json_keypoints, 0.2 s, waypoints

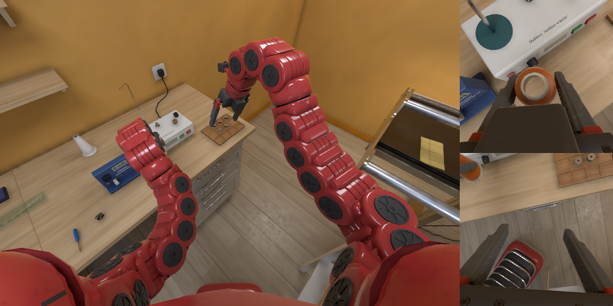R 651 11 307, 19 27 -94, 47 -87 -15, 80. L 674 299 151, 52 13 -85, 24 -97 0, 52. Camera 161 -1 750, 62 -1 -79, -2 -100 0
{"right": {"points": [628.6, -20.7, 420.5, 628.1, 55.0, 314.8, 674.9, -32.1, 299.5]}, "left": {"points": [612.4, 283.3, 252.9, 683.0, 264.1, 151.2, 665.5, 334.1, 151.4]}}

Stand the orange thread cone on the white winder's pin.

{"right": {"points": [628.3, -20.6, 420.5, 627.8, 55.1, 314.8, 674.6, -32.0, 299.6]}, "left": {"points": [645.3, 315.1, 301.9, 716.1, 303.6, 200.8, 698.4, 363.5, 200.8]}}
